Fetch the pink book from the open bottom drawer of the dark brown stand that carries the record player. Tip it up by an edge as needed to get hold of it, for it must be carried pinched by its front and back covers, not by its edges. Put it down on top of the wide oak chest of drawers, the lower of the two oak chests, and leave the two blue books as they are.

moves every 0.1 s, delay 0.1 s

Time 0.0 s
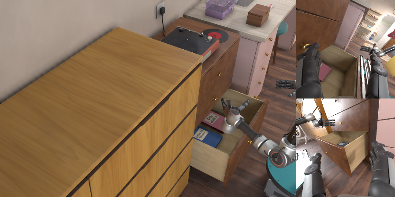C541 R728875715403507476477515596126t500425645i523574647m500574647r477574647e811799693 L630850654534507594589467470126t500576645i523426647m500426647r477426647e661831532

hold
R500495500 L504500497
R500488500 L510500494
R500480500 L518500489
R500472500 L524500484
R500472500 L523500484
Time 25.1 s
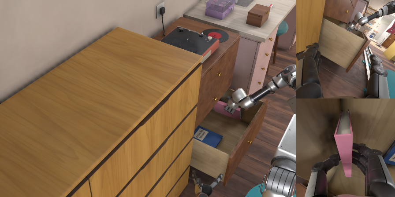C541 R642907705497588548449540424017t500486642i523520646m500520646r477520646e710804662 L580898553532507594590467472126t500576645i523426647m500426647r477426647e616877434

R518484473495501498500
R517483474495502498500
R515480476496502499500
R513476479497502499500
R510469484497501499500t500518491i500488496m500488496r500489496
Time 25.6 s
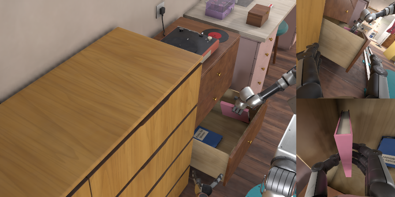C541 R651897692500591541448535422017t500486642i523520646m500520646r477520646e723798660 L580898553532507594590467472126t500576645i523426647m500426647r477426647e616877434

R506463489
R502456494
R499452497
R498450498
R498450498
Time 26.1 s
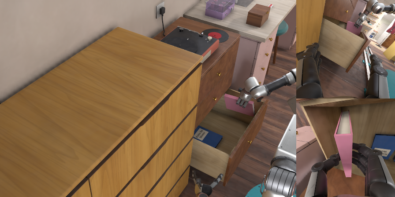C541 R652873688501592539448534422017t500486642i523520646m500520646r477520646e733793657 L580898553532507594590467472126t500576645i523426647m500426647r477426647e616877434

R498450498
R498451498
R498460498
R498472499
R499485500
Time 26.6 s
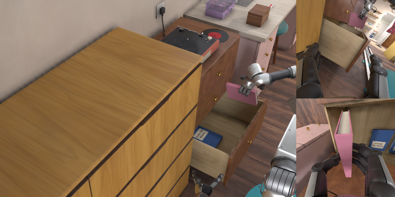C541 R652850687501592539448534422017t500486642i523520646m500520646r477520646e737790656 L580898553532507594590467472126t500576645i523426647m500426647r477426647e616877434

R500494500
hold
hold
R500488497
R500476493
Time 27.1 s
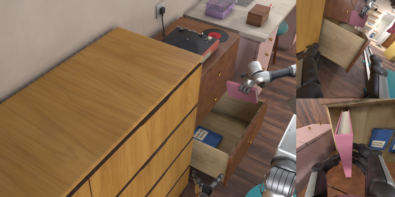C541 R652846686501592539448534422017t500486642i523520646m500520646r477520646e737789656 L580898553532507594590467472126t500576645i523426647m500426647r477426647e616877434

R501463489
R502454487501499499500
R502449486e499490499
R501449485501499500500e497488500
R501449485501499499500e494487502
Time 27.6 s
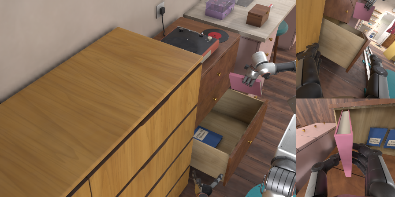C541 R653820679500591541450535421017t500486642i523520646m500520646r477520646e737785656 L580898553532507594590467472126t500576645i523426647m500426647r477426647e616877434

R500449485502499499500
R496450484503497499500
R493452482504496498500
R488454479505494498500e478477505
R484455477506493497500e479465502
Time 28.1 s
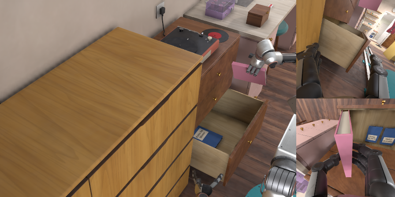C541 R650797670499589546456541420017t500486642i523520646m500520646r477520646e730776658 L580898553532507594590467472126t500576645i523426647m500426647r477426647e616877434

R483455477507492497500e480456497
R482455477508492497500e482454494
R482456477508491498500e481456491
R482456476507491498500e482458488
R482456476507492497500e482459486
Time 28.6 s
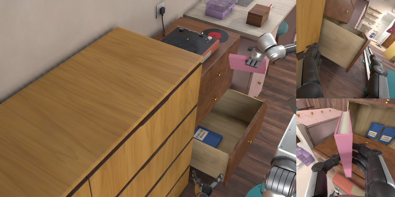C541 R640772657495582558472554421017t500486642i523520646m500520646r477520646e719752654 L580898553532507594590467472126t500576645i523426647m500426647r477426647e616877434

R482457477508492497500e482461484
R482457477508491498500e484463482
R482456477508491498500t500519491m500488497r500489497e485465481
R482457476508491498500e484468480
R482459477509491499500e485473481
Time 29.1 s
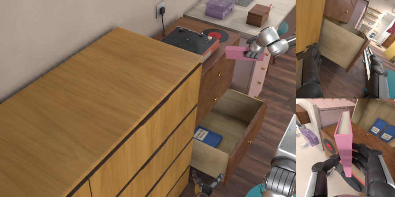C541 R630748645489573568488567426016t500486642i523520646m500520646r477520646e709732644 L580898553532507594590467472126t500576645i523426647m500426647r477426647e616877434

R481463477510490500500e486477483
R480467477511488500500e487481484
R478471478511488501500e488485486
R478473479512487503500e489488489
R477474479513487503500e491490490
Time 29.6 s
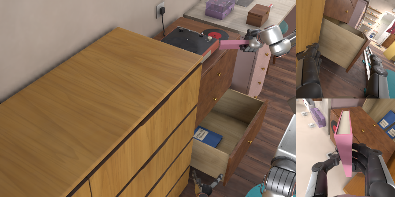C541 R618730632472558576502580440017t500486642i523521646m500520646r477520646e702721635 L580898553532507594590467472126t500576645i523426647m500426647r477426647e616877434

R478475479513487503500e491491490
R477475478513487503500e491492492
R477475479513486504500e492493493
R477476479513486504500e492494493
R478475479513487503500e492495493
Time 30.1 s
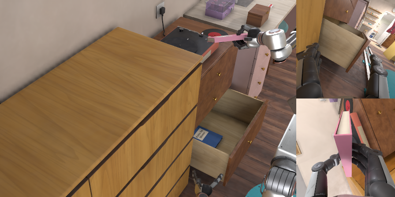C541 R604716621450537578510592462017t500486642i523521646m500520646r477520646e696717630 L580898553532507594590467472126t500576645i523426647m500426647r477426647e616877434

R477475479512487503500e492496494
R476477479512487503500e491497495
R474482477511488504500e488496494
R472486474510489504500
R469493470508491503500
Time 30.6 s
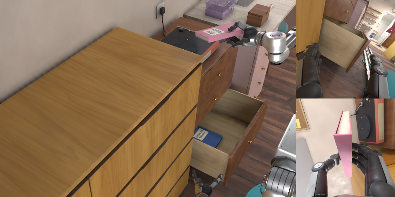C541 R590705608432519570511598485017t500486642i523521646m500520646r477520646e689714626 L580898553532507594590467472126t500576645i523426647m500426647r477426647e616877434

R466499467506493503500
R463502466505494504500
R463505465504494504500t500519489i500488497e470495480
R465506465504494504500e472496479
R468505466504494504500e472499480
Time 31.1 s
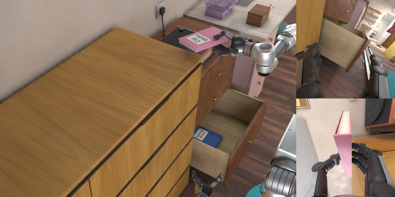C541 R570706588423509563507600494016t500486642i523521647m500521646r477520646e672711615 L580898553532507594590467472126t500576645i523426647m500426647r477426647e616877434

R470507468503495503500e473501481
R474509469502495503500e475501481
R478510469502495503500e478502483
R480510470502495503500e479503483
R480510470502496503500e479503482
